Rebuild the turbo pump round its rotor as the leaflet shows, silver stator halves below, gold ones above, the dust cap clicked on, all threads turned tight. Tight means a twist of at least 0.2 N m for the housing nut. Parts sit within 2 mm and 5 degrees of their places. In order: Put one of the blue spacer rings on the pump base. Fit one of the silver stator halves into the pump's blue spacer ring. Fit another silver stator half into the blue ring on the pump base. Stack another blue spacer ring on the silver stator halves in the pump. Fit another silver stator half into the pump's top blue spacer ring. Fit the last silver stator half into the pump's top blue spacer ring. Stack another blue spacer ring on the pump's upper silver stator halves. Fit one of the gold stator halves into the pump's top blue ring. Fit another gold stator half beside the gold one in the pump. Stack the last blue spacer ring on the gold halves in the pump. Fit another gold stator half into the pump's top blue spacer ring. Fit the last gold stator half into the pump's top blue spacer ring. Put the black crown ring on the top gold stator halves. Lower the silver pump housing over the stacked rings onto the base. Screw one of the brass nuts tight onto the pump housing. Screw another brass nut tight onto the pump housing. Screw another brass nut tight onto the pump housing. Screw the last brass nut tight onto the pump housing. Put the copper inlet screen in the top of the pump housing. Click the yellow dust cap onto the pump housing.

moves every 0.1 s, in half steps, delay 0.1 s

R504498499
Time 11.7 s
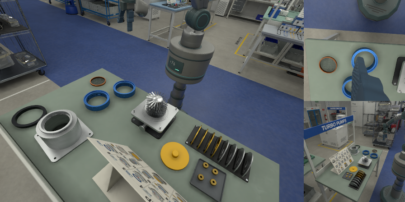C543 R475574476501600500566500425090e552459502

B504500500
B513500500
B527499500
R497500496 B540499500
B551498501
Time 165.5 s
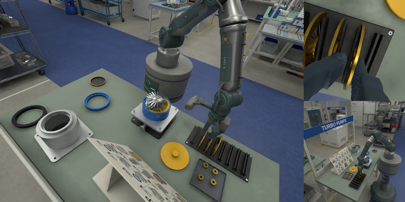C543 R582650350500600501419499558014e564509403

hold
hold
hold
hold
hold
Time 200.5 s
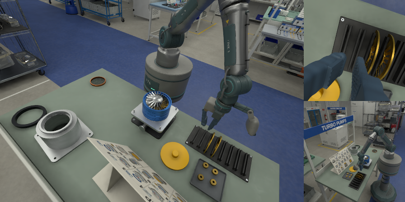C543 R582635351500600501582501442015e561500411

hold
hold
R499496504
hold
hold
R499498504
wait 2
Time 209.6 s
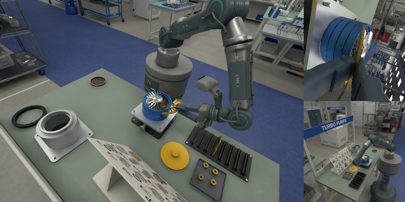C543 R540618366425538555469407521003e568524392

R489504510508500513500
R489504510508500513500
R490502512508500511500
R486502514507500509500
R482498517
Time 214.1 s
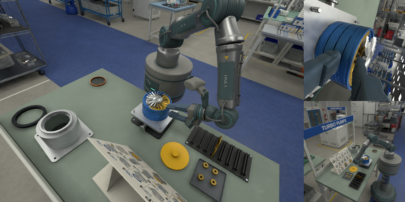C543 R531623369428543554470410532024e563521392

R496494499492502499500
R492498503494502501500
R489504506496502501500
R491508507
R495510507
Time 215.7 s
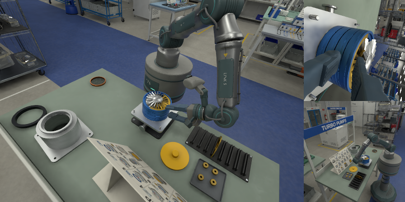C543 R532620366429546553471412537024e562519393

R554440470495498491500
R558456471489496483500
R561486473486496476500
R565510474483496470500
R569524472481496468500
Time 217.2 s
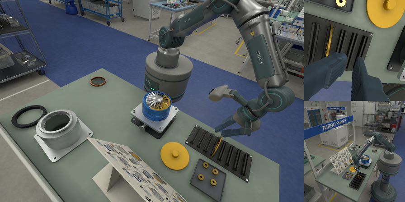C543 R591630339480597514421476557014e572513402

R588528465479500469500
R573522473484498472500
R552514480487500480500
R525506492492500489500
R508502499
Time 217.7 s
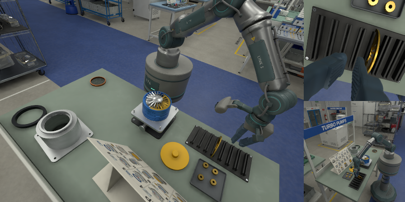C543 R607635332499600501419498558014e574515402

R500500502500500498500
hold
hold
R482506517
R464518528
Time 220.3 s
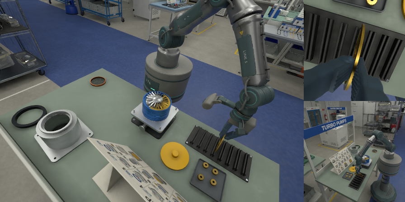C543 R595632340500600502421499562003e567505407

R456420529511532490500
R452430533511536490500
R454436533513536490500
R455436535511536490500
R452438533511536490500
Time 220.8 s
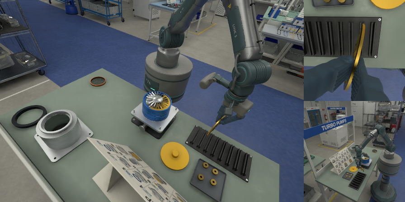C543 R584614347511599508443499582003e556494417

R452438533511536490500
R452442533512536488500
R452448533510536488500
R450456534510536488500
R449462538513536490500
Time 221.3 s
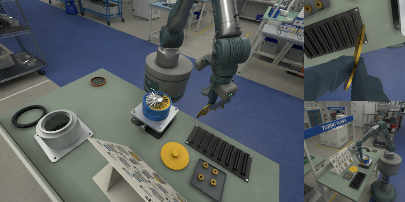C543 R571600355524596511473496596003e545486428

R445470539515536490500
R443476539517534491500
R441484539517534491500
R441490539517534491500
R441494541515534490500
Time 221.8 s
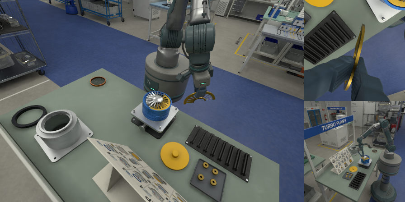C543 R558595364535592514500485599003e539483433

R443492539515534490500
R445492539515534490500
R445494537515534490500
R447494536515534490500
R447492536515536490500
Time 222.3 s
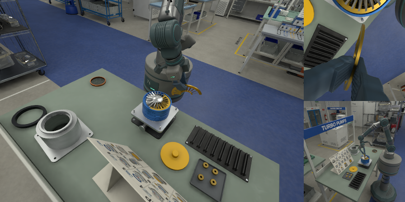C543 R543594374550586512530469590003e529481439

R448492534512536488500
R448492534512534488500
R448494534512534488500
R450494532512534488500
R452496531510534486500
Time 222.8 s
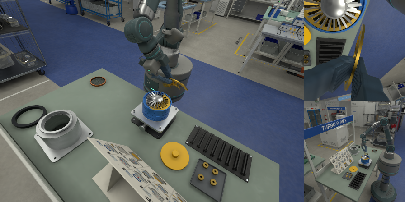C543 R529593382562578504552456573003e523480444

R454498529510534486500
R456500529512534484500
R457504527514534484500
R461508524513532482500
R463512524513530482500
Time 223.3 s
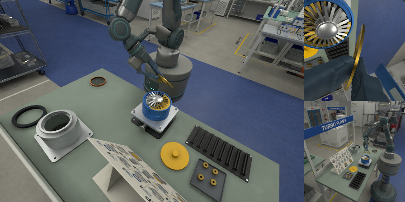C543 R518594388572569491563440550003e514481445

R467516521513530480500
R469520521515530480500
R470522519515528478500
R470522519513528478500
R470522519513528476500
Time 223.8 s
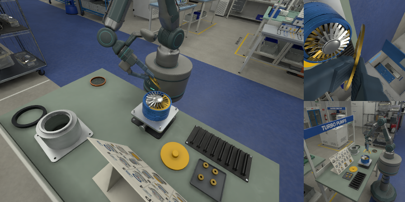C543 R509599393580556479559424525003e501486443

R470522519513528478500
R470522519513528476500
R470522519511528476500
R470524517511530476500
R470524517511528476500
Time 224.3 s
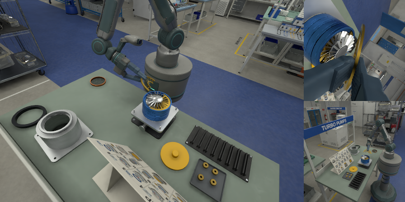C543 R502604397584542465546412505003e489493443

R470524517508528474500
R468524517508528474500
R470526517508528474500
R475528512507524479500
R494536503504516487500
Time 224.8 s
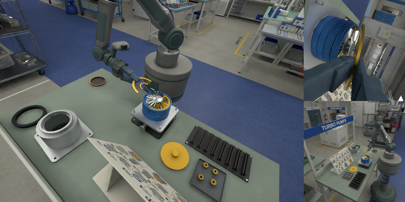C543 R494611401580526447524404489003e473503447

R509538493
R515526492
R508510497500500500500
hold
hold
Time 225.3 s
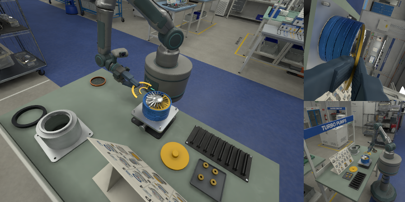C543 R494618400579523443519403487003e466511446

R502496500
hold
R504498497
R506498497
R504498497
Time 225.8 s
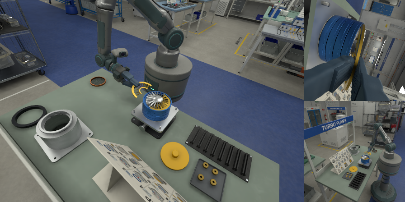C543 R494618400579523443519403487003e466510446

hold
hold
hold
R515506492497500496500
R528514484497500492500
R535518479495500491500
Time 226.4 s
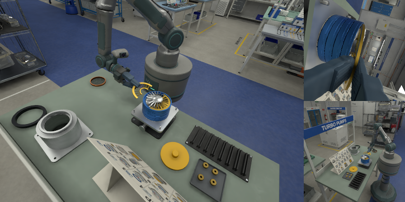C543 R497619398579521443517402488003e465513443

R535512479492500489500
R532508481490500489500
R528504482492500489500
R524502484492502489500
R522502487493502491500
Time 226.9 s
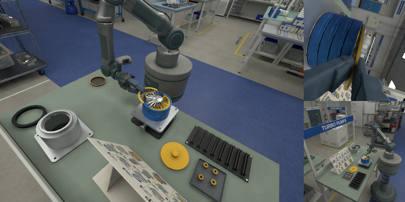C543 R504622393581509442507400495003e462521436

R515500492
hold
hold
hold
hold
hold
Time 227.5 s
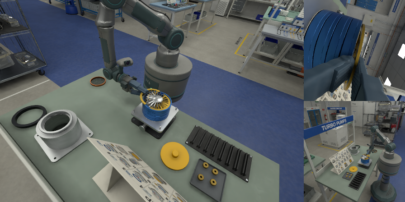C543 R506622392581506441505400497003e462523434

R502500502
hold
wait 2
R502498502500498500510
R502498502500498500507
hold
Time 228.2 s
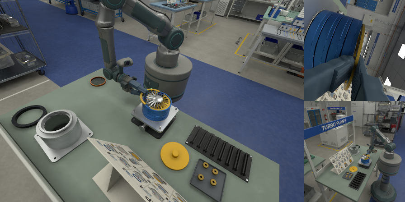C543 R506622392581506441505400497004e461524434

R502498500
R493496507502500502500
R480494517505500505500
R469494525505502509500
R468500527506500511500
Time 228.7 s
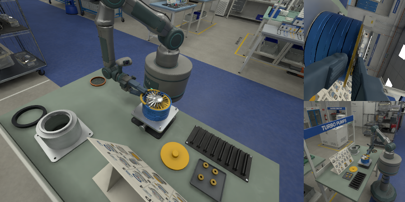C543 R504622393581508442506400495013e461522436

R477504520505500509500
R491510507505500507500
R506510497
R519504489502500502500
R526498484
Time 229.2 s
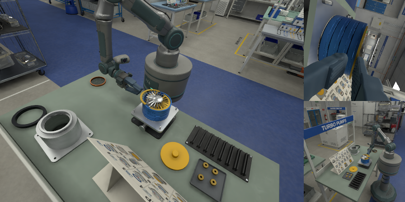C543 R499623397580516442513401491013e461519440

R530498481
R524498484
R519498489
R513498494
R509498495
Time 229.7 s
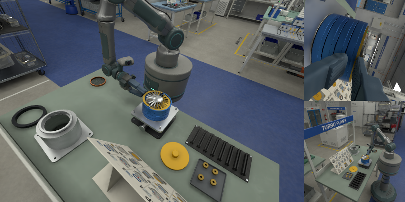C543 R505623393580517442513401490013e464519436

R506498497
R506498497
hold
R504498499
hold
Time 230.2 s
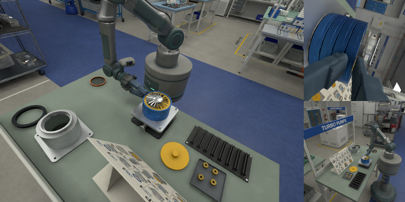C543 R506623392580517442513401490013e464519435

hold
R497496505500498500500
R490492512500496500500
R484490517498492498500
R483492519497486496500
R484494517497482496509
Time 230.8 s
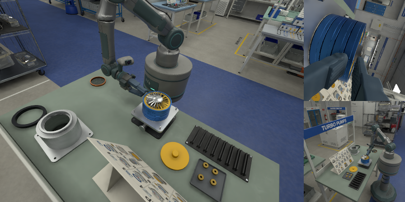C543 R504622394581516444513401491013e464518436

R488494514497482496500
R493496509500488498500
R499498504500494500500
hold
hold
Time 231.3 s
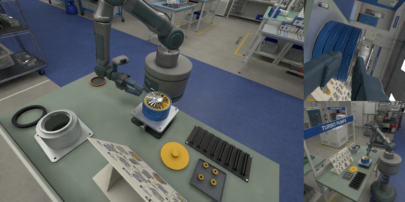C543 R501622397588513454512401494022e463520436

hold
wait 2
R498476502
R491456505500498502500
R470450504498494510500
R450462501495490521500
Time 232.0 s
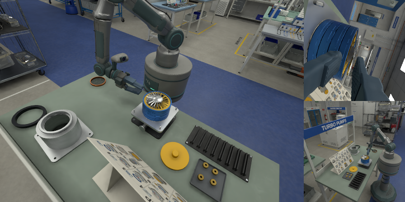C543 R499618397588514454512401494022e465517437

R432486494494486529500
R428508491495484531500
R424522489497482533500
R420526490497482535500
R416526490497484535500
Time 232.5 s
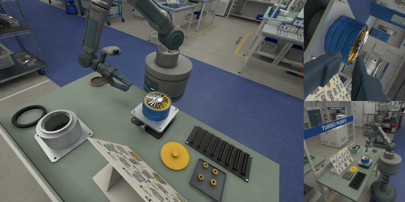C543 R480616395587536466538408501022e468512439

R411526489497484535500
R407528488499484535500
R405528486499484536503
R401530486499486536500
R397530485499486536500
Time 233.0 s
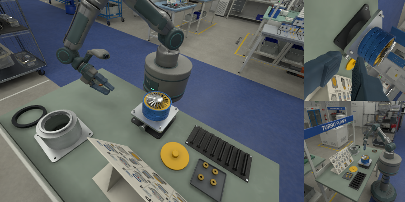C543 R459623393578558476561421509022e466515437

R393530486499486536500
R390532484501486536500
R391530486501488534500
R390532484501488534500
R391530486501488536500
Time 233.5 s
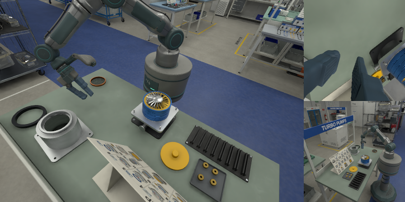C543 R431631389560579485580443518025e461524434

R390530484503488536500
R390530484504488538500
R390530484506488538500
R391528486506488538500
R393528486506488538500
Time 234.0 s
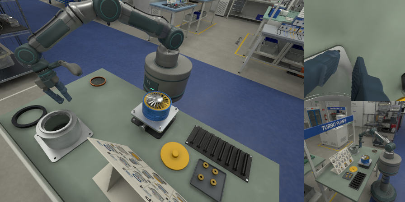C543 R399640385532595494592471527025e455540429

R395528485504488538500
R403526484505488536500
R422520489504490530500
R444514492504494524500
R471506498
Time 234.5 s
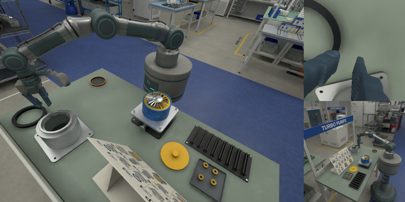C543 R375646382506600500593495536025e452555426

hold
R502500502500500502500
hold
R504502499
R502520500
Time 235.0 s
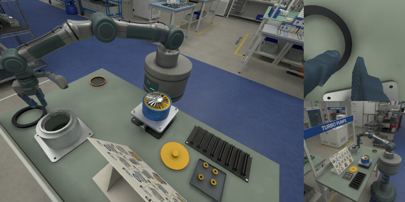C543 R372647381501600501593499536025e452556426

R498542500
R498556500
R498558500
R500548500
R500534500
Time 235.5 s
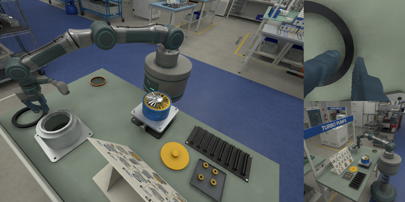C543 R371659381502600501593498536025e450568425

R500516500
hold
R504498501
hold
R504496501500500500475
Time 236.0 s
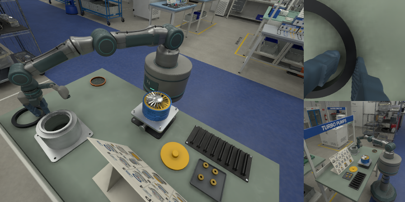C543 R370663381501600501593499536025e450572425

hold
hold
hold
hold
hold
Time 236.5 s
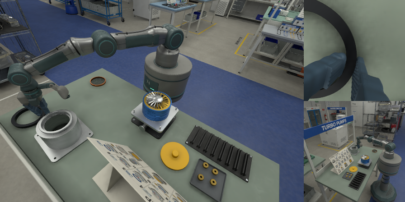C543 R370662381502600501593498536015e450574425

hold
R506496501498500502500
hold
hold
hold
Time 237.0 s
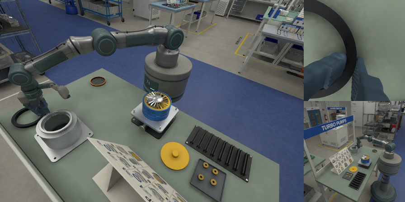C543 R370662381501600500593498536015e450572425

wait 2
R506496501
R507494503
hold
R504494501
hold
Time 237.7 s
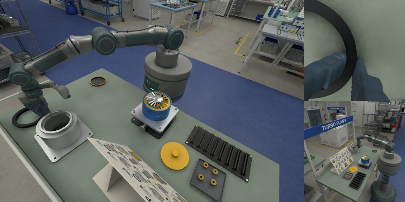C543 R371662381502600500593498536015e450571425

R504492499
R504474501
R506452501
R523424503502500500500
R545408505503500495500
R570406508505502495500
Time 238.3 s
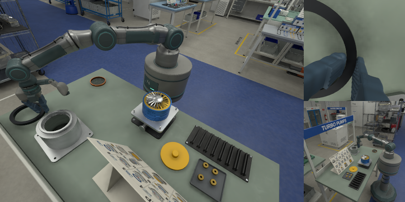C543 R373653381502600501593497536015e452556425

R587414511505504493500
R595422510
R595424510503502495500
R597426510
R600430509
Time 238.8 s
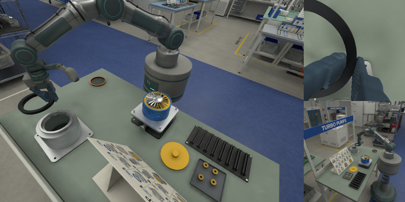C543 R394633383506600504594493534015e465524427

R603436511
R607444510
R609452510502498498500
R613460511504498497500
R615470513504496497500
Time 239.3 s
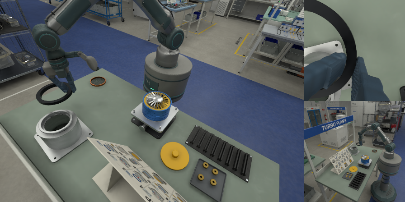C543 R420619386507600505594492534015e483502432

R617476513504496497500
R617480513504494497500
R617482511502492498500
R617482513502490498500
R617482513500490500500
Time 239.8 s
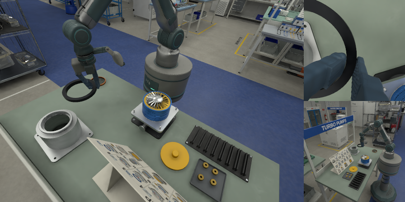C543 R449614389508599508592490539015e500489436

R617482513500488500500
R617484513498486500500
R615484511498484500500
R615486511496482503500
R617490511496482503500
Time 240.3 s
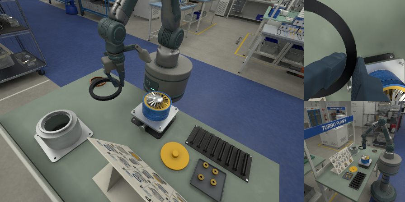C543 R476611391506599508587491548015e515482442

R617492513496480501500
R617494513496480501500
R615498511494478501500
R617502513494476501500
R615502513494474501500
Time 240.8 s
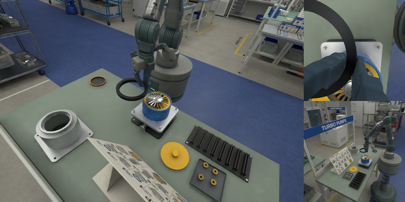C543 R508610394501600505576495565015e531476453

R611506512494474501500
R600510509494474499500
R570524506494482499500
R535534503496492499500
R510526502
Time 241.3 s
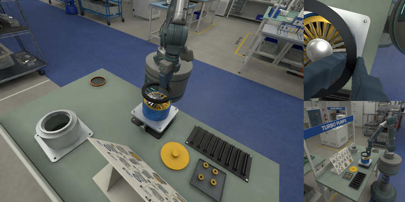C543 R531614396499600501562500578015e537476454

hold
hold
hold
hold
hold
